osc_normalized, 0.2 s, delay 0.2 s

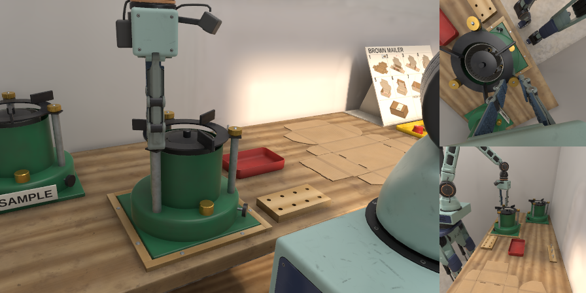R 389 180 202, 0 0 -100, -95 30 0, 34. Base. Camera -112 361 398, 79 -48 -39, -50 -87 5

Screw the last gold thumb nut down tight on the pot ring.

[-0.002, 0.000, 0.009, 0.000, -0.001, 0.661, 0.50, 0.000, 0.000, 0.000]
